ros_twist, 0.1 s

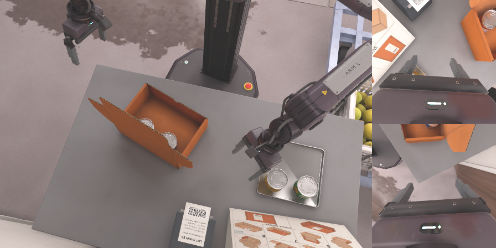R 446 -240 281, 21 -2 -98, 97 -13 21, 110. L 534 303 124, 35 -27 -90, -60 -80 0, 85. Base. Camera 833 269 1119, -32 -17 -93, -42 91 -2

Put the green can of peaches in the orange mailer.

right_twist: {linear: {x: 0.001, y: 0.003, z: 0.000}, angular: {x: 0.00, y: 0.00, z: 0.00}}
right_gripper: {position: 0.110}
left_twist: {linear: {x: -0.032, y: 0.223, z: -0.011}, angular: {x: -0.01, y: 0.00, z: -0.39}}
left_gripper: {position: 0.085}
cmd_vel: {linear: {x: 0.000, y: 0.000}, angular: {z: 0.00}}
